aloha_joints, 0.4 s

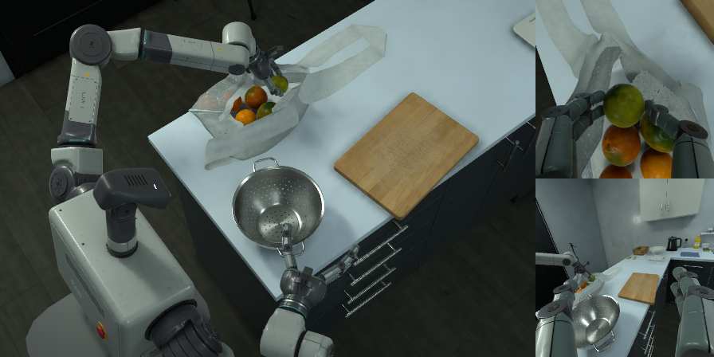R joints 33 41 42 141 -93 81 -81, 422 -267 374, 84 54 -7, 54 -84 -6, 126, tips 0 -75 146, 12 74 147, -12 74 147. L joints -37 135 41 96 113 -46 101, 733 312 89, 39 -21 -90, -44 -90 2, 50, tips 0 34 145, 12 -34 146, -12 -34 147. Torso joints 178. Camera -11 -750 1722, 28 43 -86, 80 -59 -4
[-0.643, 2.348, 0.716, 1.679, 1.968, -0.795, 1.754, 0.40, 0.000, 0.034, 0.145, 0.012, -0.034, 0.146, -0.012, -0.034, 0.147, 0.575, 0.717, 0.727, 2.467, -1.631, 1.418, -1.413, 1.00, 0.000, -0.075, 0.146, 0.012, 0.074, 0.147, -0.012, 0.074, 0.147, 0.178]

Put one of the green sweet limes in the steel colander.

[-0.562, 2.341, 0.768, 1.641, 2.039, -0.930, 1.712, 0.29, 0.000, 0.020, 0.142, 0.012, -0.023, 0.145, -0.012, -0.023, 0.145, 0.575, 0.717, 0.726, 2.467, -1.631, 1.418, -1.413, 1.00, 0.000, -0.075, 0.146, 0.012, 0.074, 0.147, -0.012, 0.074, 0.147, 0.178]
